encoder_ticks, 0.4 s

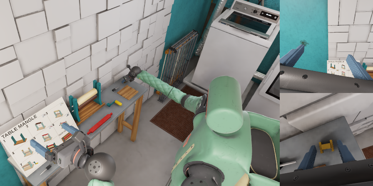R joints 8 47 9 80 -143 65 14, 741 -840 805, 49 -24 -84, -45 -89 -1, 53. L joints 66 77 -31 143 47 -59 -137, 611 307 1481, 96 -26 -7, -27 -93 -25, 110. Torso joints 753. Base. Camera 270 654 2090, 16 -73 -67, -94 -31 11
2138,2588,2149,2953,425,2784,2212,53,2793,2929,1696,3672,2588,1378,494,110,753,0,0,2048

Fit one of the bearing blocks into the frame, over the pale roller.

2139,2588,2148,2954,420,2785,2217,10,2793,2929,1696,3672,2588,1378,494,110,753,0,0,2048
